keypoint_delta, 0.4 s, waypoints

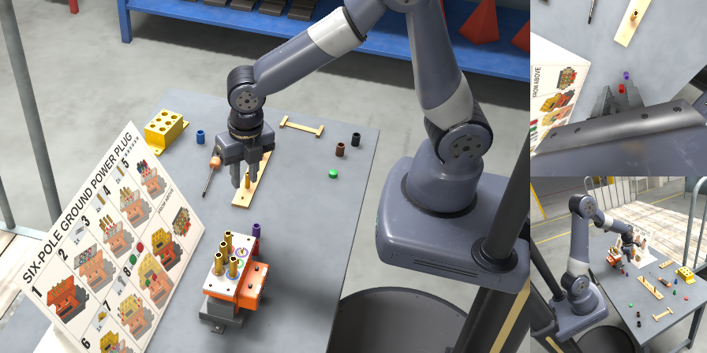R -4 922 997, 1 100 0, 87 0 49, 29. Base. Camera 1893, 3 68 74, 100 -4 0

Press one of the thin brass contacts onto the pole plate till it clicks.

R508565624500500501500500501 B500500500
